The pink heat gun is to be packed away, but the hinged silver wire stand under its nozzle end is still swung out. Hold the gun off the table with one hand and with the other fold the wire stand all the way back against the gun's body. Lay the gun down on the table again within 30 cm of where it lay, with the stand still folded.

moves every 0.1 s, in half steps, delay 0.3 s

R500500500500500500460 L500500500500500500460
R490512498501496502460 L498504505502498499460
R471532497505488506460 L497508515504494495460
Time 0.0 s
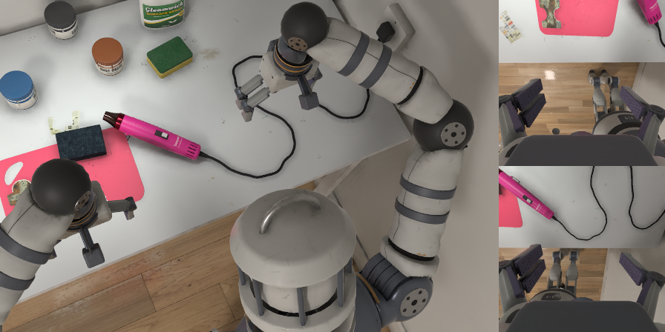C568 R542712363500600500591500543120e601674336 L465714299500600500591500542120e436682244

R453554495510478511500 L494514528507488492500
R440570493512472514500e500534527 L493520535509484491500
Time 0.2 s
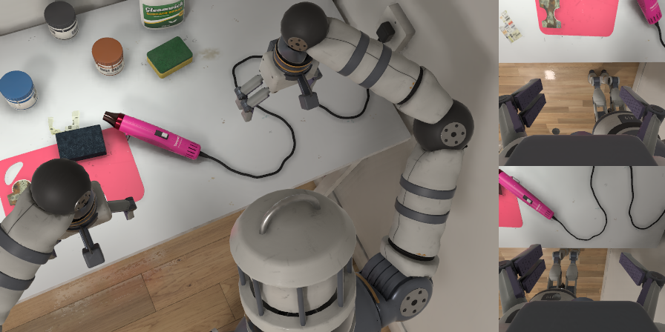C568 R542713363500600500590500543120e601674336 L465714300500600501590499543120e436682244

R435576493514470518471e501542531 L493522538511484490460
R436574495513468520500 L492522540512484489460
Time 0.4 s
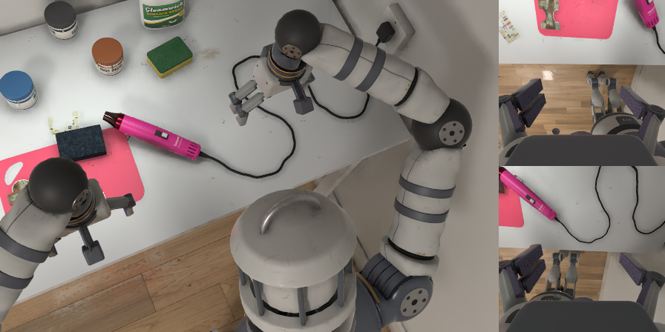C568 R537718363497600504587501550107e601675337 L464715302503600503589496546109e435683245

R440570493512468519500 L492520540512484489460
R444568496514466518500 L492520540512482489460
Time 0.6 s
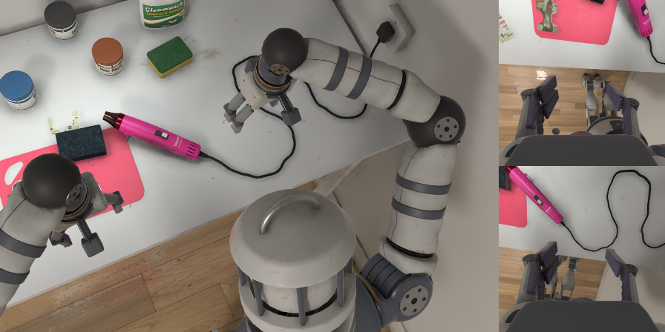C568 R530727362491599508581503559080e600680341 L464718306506600506585491551068e435685245

R447566498515466519500 L492522540512482489466e485530506
R450562499515468519500 L491522539512482489500
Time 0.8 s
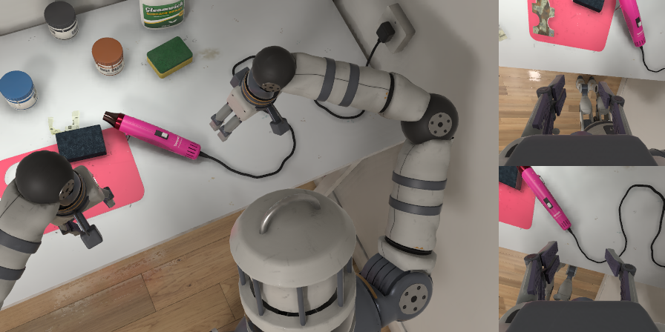C568 R524734361484598511573505568079e599683343 L463720311510599511582486556033e434686246

R453560500514468518500 L492522540511484487500
R455558501514468518500 L492522540511484487500
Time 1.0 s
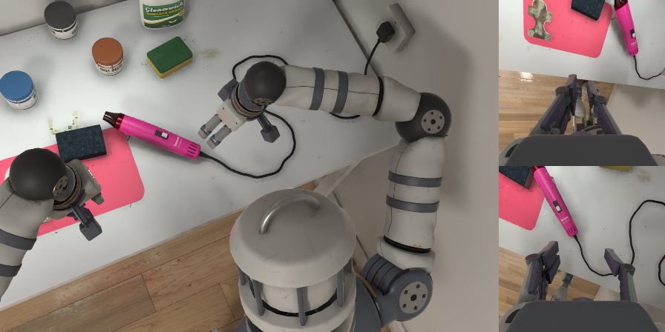C568 R518741361477596513564505577078e599686345 L462722315513598515577480560006e433689247

R461556502514468518500 L492520540512482489500
R464552505515468519500 L491520539512482489500
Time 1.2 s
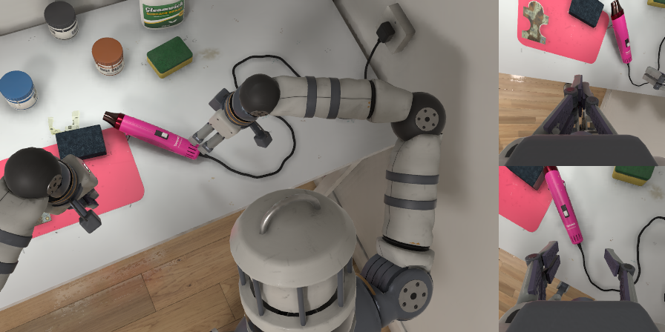C568 R514746361471595515557505582078e599688346 L461724318515597519574476563000e432690247

R471544504511470517500 L492518533511486490500
R478534505509476513500 L494514528510488493500
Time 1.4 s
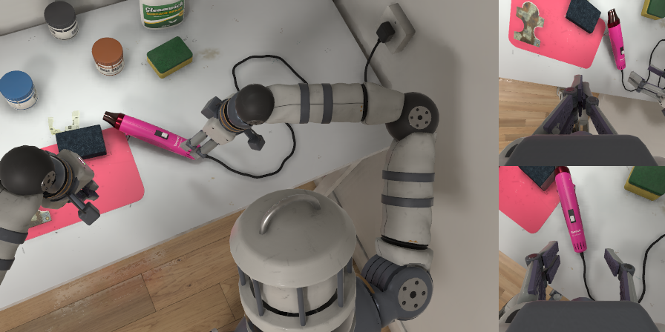C568 R509753361462591515544503590078e598694348 L460727323519595525567469567000e431693248

R488518504506486508500 L495508516507492496500
R496508500 L498504505
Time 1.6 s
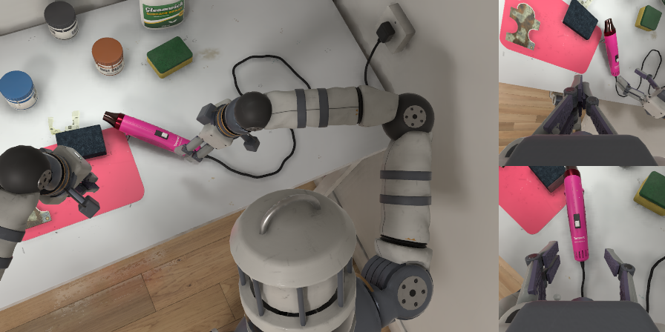C568 R506758361455588514534502594078e598698350 L459729327521593529562464570000e430694248

hold
hold
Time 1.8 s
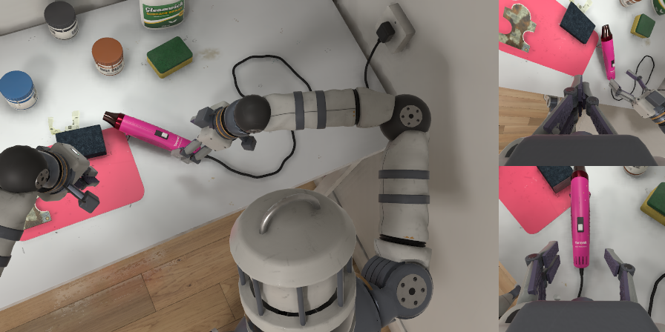C568 R504761362452587514528500596078e598700351 L459730329522592532559462571000e430695248

R498504501
R486524507501500502500
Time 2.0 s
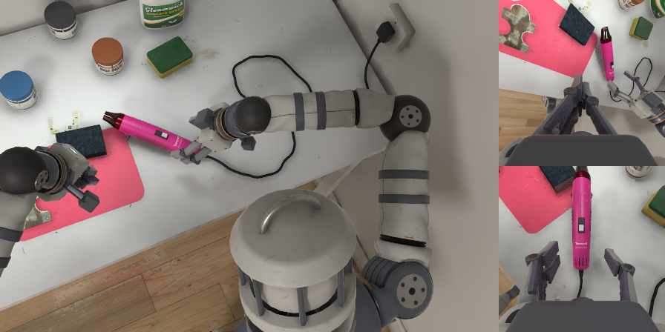C568 R504761362452586514528500596078e598700351 L459730329522592533559461571000e430695248

R472546510
R470552511
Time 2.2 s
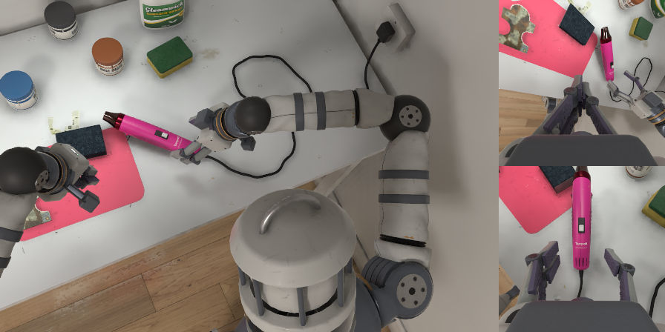C568 R504761362452586514528500596078e598700351 L459730329522592533559461571000e430695248

R473544509
R481532507
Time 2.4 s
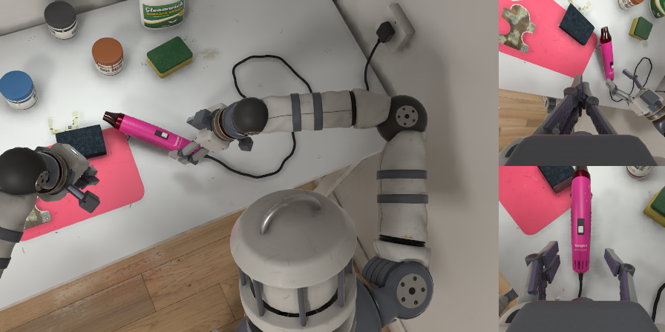C568 R501766363451586514528500596078e595703352 L459730329522592533559461571000e430695248

R487522505
hold
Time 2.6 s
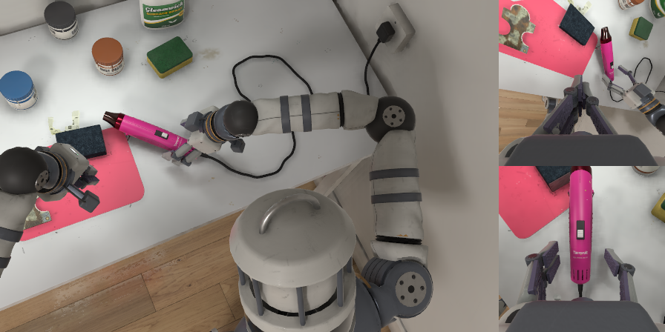C568 R498770364451586514528500596078e592705352 L459730329522592533559461571000e430695248

R498504501501500502500
R500500500
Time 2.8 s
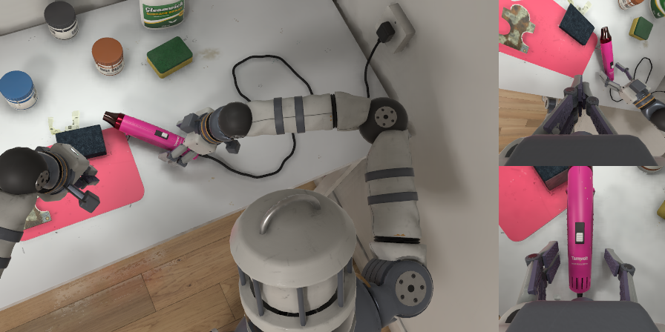C568 R497773365451586514528500596078e590707352 L459730329522592533559461571000e430695248

hold
R500500500500500500460
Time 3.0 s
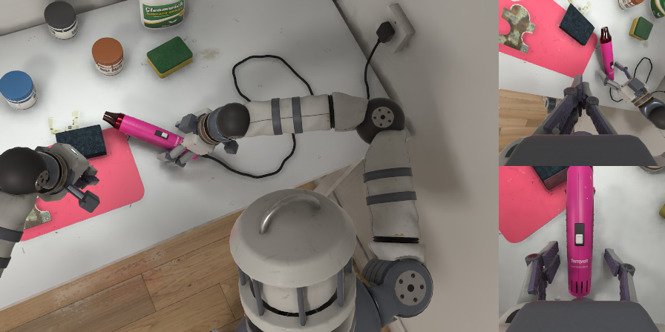C568 R496773365451586514528500596078e590707352 L459730329522592533559461571000e430695248

R500500500500500500460
R500500500500500500460
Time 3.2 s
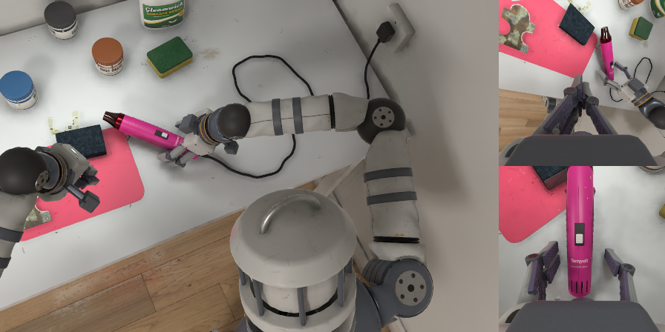C568 R496773365450586514528500596078e590707352 L459730329522592533559461571000e430695248

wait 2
R500500500500500500460
R500500500500500500460
R500500500500500500461
